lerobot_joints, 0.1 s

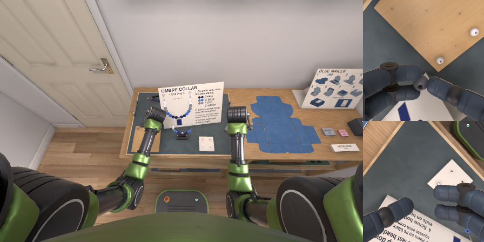R joints 1 -3 117 -25 -83 -143, 480 -273 1028, -1 0 -100, -74 67 0, 20, tips 0 -19 129, 12 18 131, -12 18 131. L joints -14 4 96 -33 -76 -123, 531 171 947, 0 0 -100, 75 66 0, 5, tips 0 12 128, 12 -11 130, -12 -10 130. Torso joints 780. Base. Camera 100 1 1769, 50 1 -87, 1 -100 0
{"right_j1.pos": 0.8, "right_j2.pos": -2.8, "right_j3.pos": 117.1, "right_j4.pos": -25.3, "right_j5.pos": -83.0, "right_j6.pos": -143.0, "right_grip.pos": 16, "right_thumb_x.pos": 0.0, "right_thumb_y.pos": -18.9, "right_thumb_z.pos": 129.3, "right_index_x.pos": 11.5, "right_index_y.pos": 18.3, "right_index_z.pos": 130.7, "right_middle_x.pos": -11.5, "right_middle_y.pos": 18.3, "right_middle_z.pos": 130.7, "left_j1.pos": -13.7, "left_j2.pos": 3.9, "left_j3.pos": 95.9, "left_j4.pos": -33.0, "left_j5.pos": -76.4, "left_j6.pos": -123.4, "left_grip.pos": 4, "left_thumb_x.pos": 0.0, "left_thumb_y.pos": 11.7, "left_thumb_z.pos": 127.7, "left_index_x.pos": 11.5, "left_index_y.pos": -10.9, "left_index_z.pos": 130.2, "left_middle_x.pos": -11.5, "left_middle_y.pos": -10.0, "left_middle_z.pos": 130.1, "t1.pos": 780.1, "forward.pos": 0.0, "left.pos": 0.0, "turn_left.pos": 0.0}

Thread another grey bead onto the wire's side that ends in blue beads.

{"right_j1.pos": 0.8, "right_j2.pos": -2.8, "right_j3.pos": 117.1, "right_j4.pos": -25.3, "right_j5.pos": -83.0, "right_j6.pos": -143.0, "right_grip.pos": 16, "right_thumb_x.pos": 0.0, "right_thumb_y.pos": -19.1, "right_thumb_z.pos": 129.4, "right_index_x.pos": 11.5, "right_index_y.pos": 18.1, "right_index_z.pos": 130.9, "right_middle_x.pos": -11.5, "right_middle_y.pos": 18.1, "right_middle_z.pos": 130.9, "left_j1.pos": -20.1, "left_j2.pos": 6.8, "left_j3.pos": 98.8, "left_j4.pos": -34.5, "left_j5.pos": -85.0, "left_j6.pos": -121.5, "left_grip.pos": 0, "left_thumb_x.pos": 0.0, "left_thumb_y.pos": 9.0, "left_thumb_z.pos": 126.2, "left_index_x.pos": 11.5, "left_index_y.pos": -7.9, "left_index_z.pos": 128.6, "left_middle_x.pos": -11.5, "left_middle_y.pos": -8.0, "left_middle_z.pos": 129.3, "t1.pos": 780.1, "forward.pos": -0.1, "left.pos": 0.0, "turn_left.pos": 0.0}
